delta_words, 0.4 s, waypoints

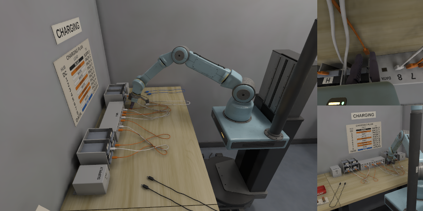R -204 679 1056, -37 93 -4, 12 0 -99, 18. Base. Camera 707, -1 54 84, 100 2 0

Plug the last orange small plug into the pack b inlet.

R left 6 down 14 away 1 B500500500
